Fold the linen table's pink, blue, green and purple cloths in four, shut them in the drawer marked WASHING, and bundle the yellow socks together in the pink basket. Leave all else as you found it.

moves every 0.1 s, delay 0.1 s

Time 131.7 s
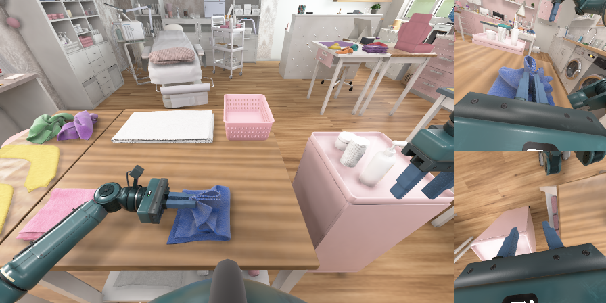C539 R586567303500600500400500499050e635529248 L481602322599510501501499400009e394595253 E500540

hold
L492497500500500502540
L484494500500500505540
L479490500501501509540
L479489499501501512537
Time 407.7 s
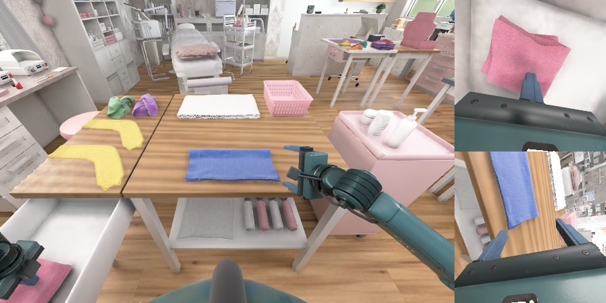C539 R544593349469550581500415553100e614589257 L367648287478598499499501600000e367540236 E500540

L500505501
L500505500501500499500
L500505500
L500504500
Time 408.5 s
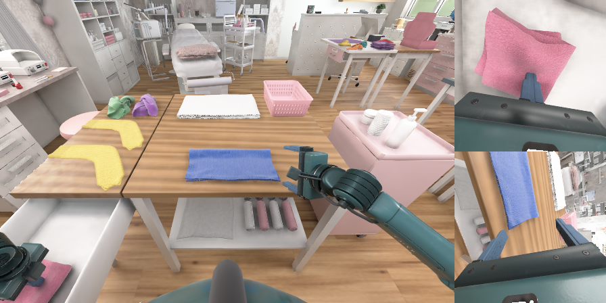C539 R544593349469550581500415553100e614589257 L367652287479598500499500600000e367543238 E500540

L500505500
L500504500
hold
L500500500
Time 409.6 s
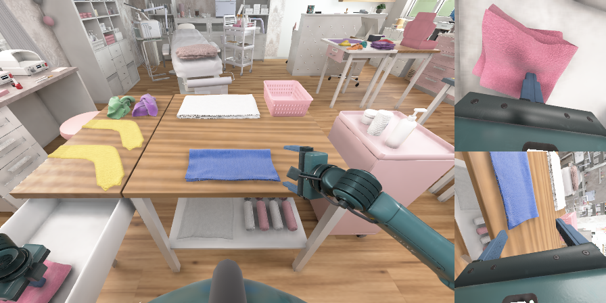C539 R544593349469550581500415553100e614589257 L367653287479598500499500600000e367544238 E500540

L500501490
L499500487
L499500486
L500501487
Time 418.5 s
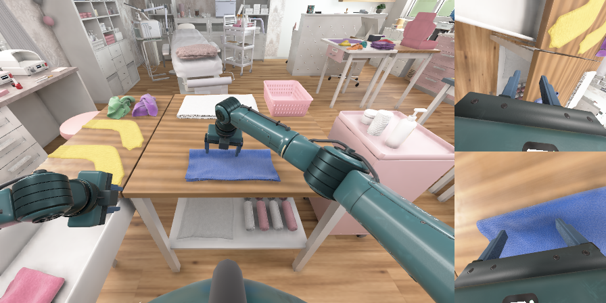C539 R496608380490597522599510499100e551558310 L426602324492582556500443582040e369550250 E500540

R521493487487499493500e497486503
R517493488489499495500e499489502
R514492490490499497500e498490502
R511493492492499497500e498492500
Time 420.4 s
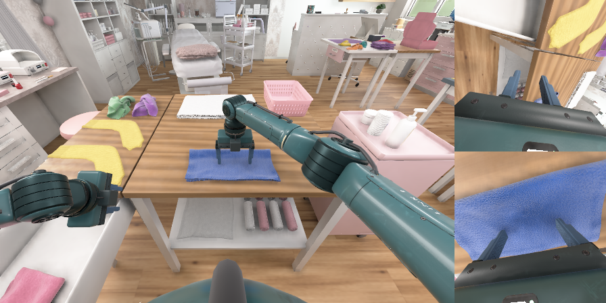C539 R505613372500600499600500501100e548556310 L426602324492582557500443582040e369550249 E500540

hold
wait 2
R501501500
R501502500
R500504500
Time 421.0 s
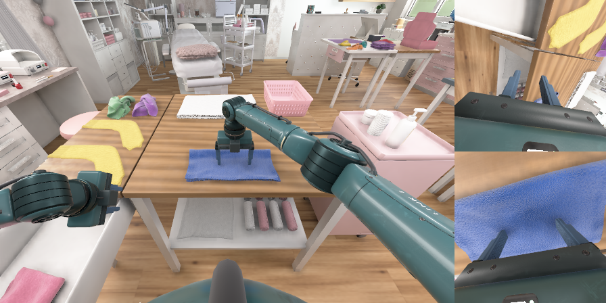C539 R505613372500600500600500501100e548556310 L426602324492582557500443582040e369550249 E500540

R500504500
R500505500
R501505500
R500505500
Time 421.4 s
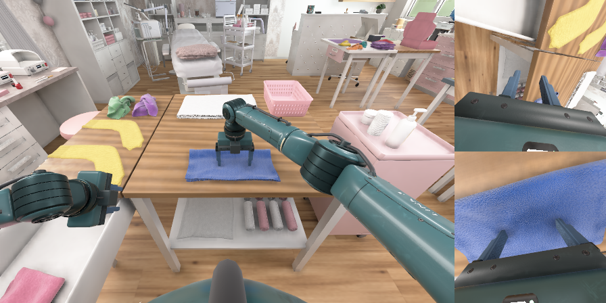C539 R505615372500600500600500500100e548557310 L426602324492582557500443582040e369550249 E500540

R500500500
hold
hold
hold
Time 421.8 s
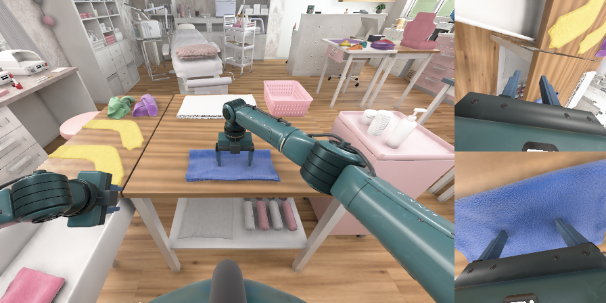C539 R505615372500600500600500500100e548557310 L426602324492582557500443582040e369550249 E500540

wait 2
R500501501500503500500
R500501502500507500500
R499501502500510500500
R499501503501512500500
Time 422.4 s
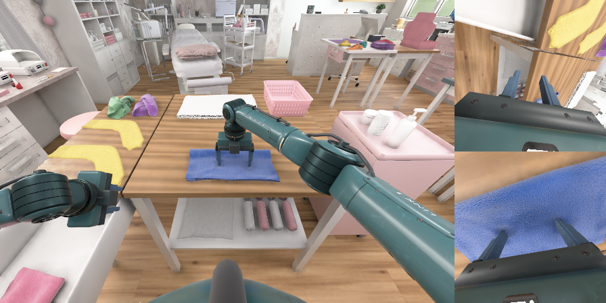C539 R505615372500600499600500492100e547556310 L426602324492582557500443582040e369550249 E500540

R499500503501513500500
R499501503500514500500
R499501502500514500500
R499501502500514499500
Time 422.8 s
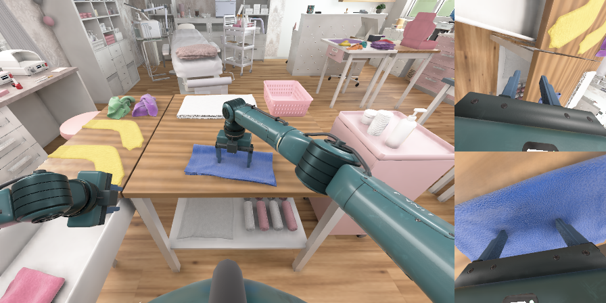C539 R504615373500600500596500473100e545556310 L426602324492582557500443582040e369550249 E500540

R500501502500514499500
R499500502501513500500
R499501501501513500500
R499501500500513500500
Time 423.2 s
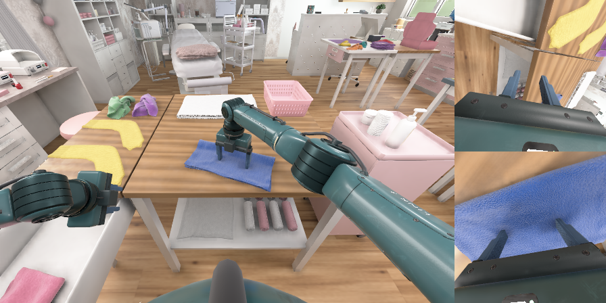C539 R504615374500600501589500455100e543555310 L426602324492582557500443582040e369550249 E500540

R498501500500514500500
R499501500500514500500
R499501500500513500500
R499501500500513499500
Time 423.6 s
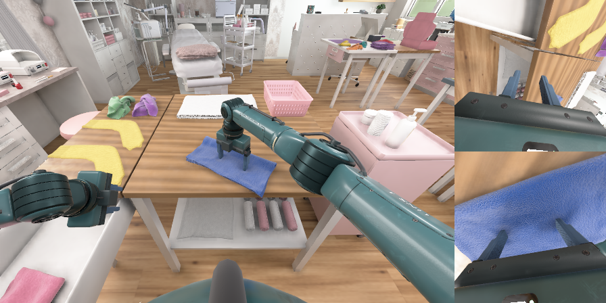C539 R503615374500600500578500438100e542555310 L426602324492582557500443582040e369550249 E500540

R499501500500513499500
R499501499500513500500
R499501499500513500500
R499501499500514500500
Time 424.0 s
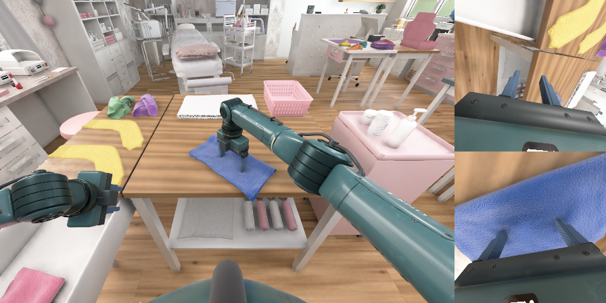C539 R503615374500600500565500424100e542555309 L426602324492582557500443582040e369550249 E500540

R498501499500514500500
R499501499500513500500
R499501499500513500500
R499501499500513500500
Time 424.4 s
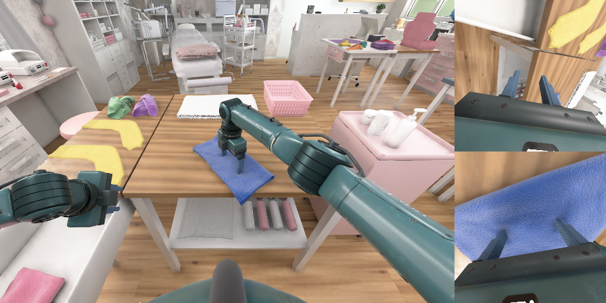C539 R502615373500600500549500413100e542556309 L426602324492582557500443582040e369550249 E500540

R499501499500513500500
R499501498500513500500
R498501497500514500500
R498501497500514500500
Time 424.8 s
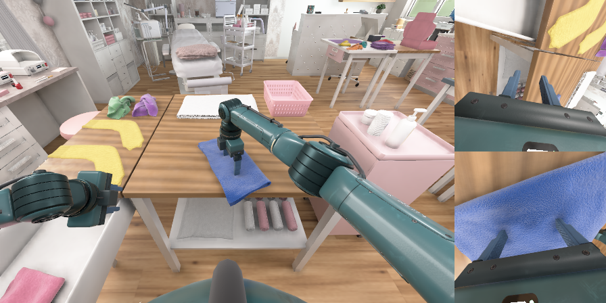C539 R502615373500600500531500405100e543557309 L426602324492582557500443582040e369550249 E500540

R499501497500513500500
R499501496500513499500
R499501496500513499500e505500500
R498501496500513500500
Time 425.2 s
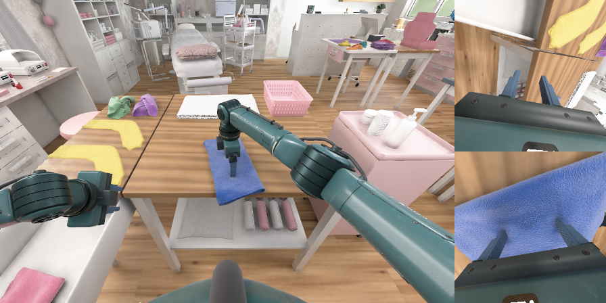C539 R501615371500600500512500401100e544558309 L426602324492582557500443582040e369550249 E500540

R499501497500510500500
R499501497500507500500
R500501498500504500500
hold
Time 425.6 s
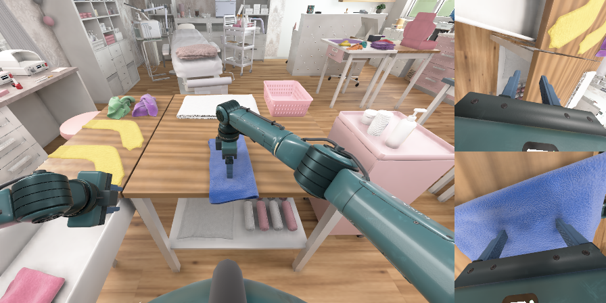C539 R501615370500600501500501400100e546559309 L426602324492582557500443582040e369550249 E500540

hold
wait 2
R500491500499499500490
R500481501500499501490
R500476501505499501490
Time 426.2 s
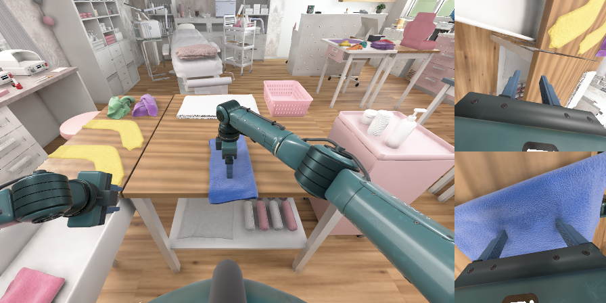C539 R501612370500600500501500400095e546557310 L426602324492582556500443582040e369550249 E500540

R502478501509499502465
R504483502512499502500
R506487502514500502500
R509491502516500503500
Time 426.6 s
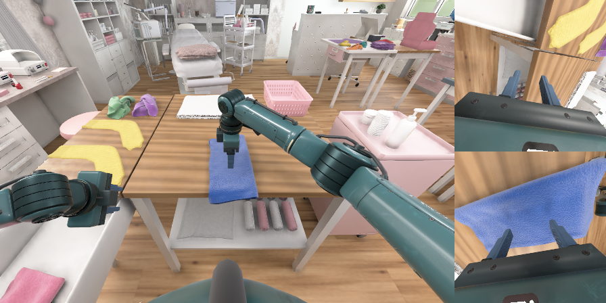C539 R502604370497599514501514401067e559560310 L426602324492582557500443582040e369550249 E500540

R512492503516499503500
R514495503515499503500
R515496503515499502500
R513499502512499502500
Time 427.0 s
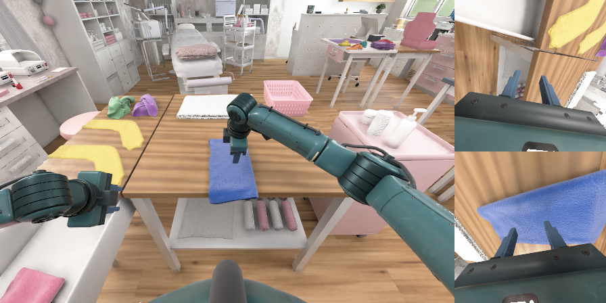C539 R507601371493593537501537407055e573564307 L426602324492582557500443582040e369550249 E500540

R510499502508499501500
R505500501504500501500
hold
R500500500500500500500
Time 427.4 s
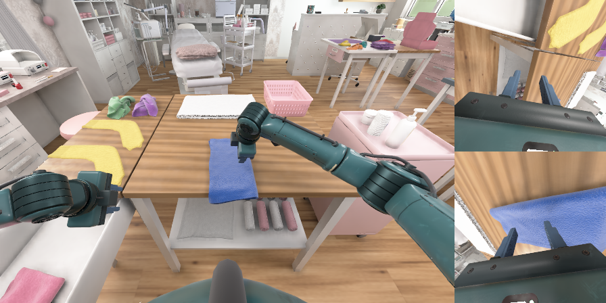C539 R511600372491588546500547412055e578566306 L426602324492582557500443582040e369550249 E500540

hold
B499500500
B492500500
B478500500
B463500500
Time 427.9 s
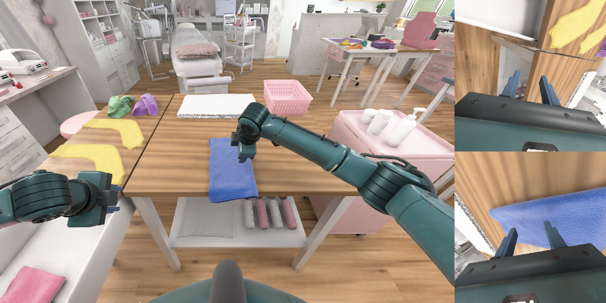C539 R511601372491588546500546411055e578565305 L426602323492582556500444583040e369550249 E500540

B451501500
B444501500
B441501500
B444500500
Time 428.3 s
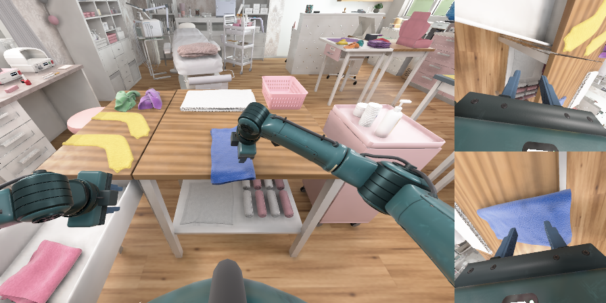C539 R511600372491588546501547411055e578566306 L426602324492582557500443582040e369550249 E500540

B452500500
B464500500
B479501500
hold
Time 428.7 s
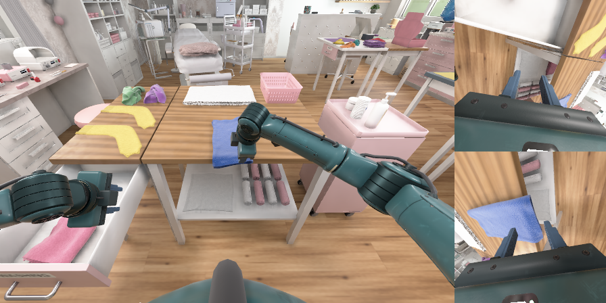C539 R511600372491588547500547412055e578566306 L426602324492582557500443582040e369550250 E500540

hold
hold
hold
hold
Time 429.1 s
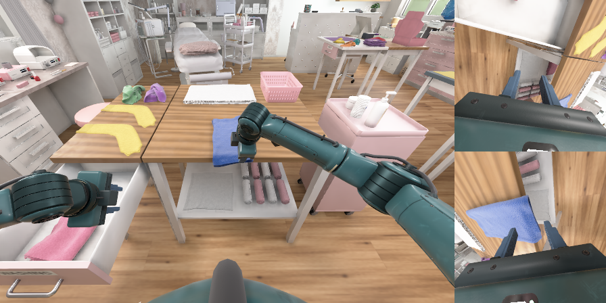C539 R511600372491588546500547412055e578566306 L426602324492582557500443582040e369550249 E500540

hold
R502500500503500500500 L508500507502500500515
R505500499506500500500 L517501515505501499500
R508502499510499500500 L526503523508502498500
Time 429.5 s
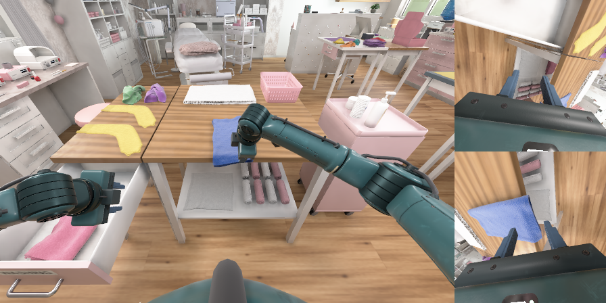C539 R512600372491586550500550414055e580566305 L429602327492580559500440580054e371554253 E500540

R510503498513499501500 L531503527510502498500
R510503498514499501500 L534504529512502498500
R509504498514499501500 L534504530513502498500
R507504498515499500500 L534506529513502498500
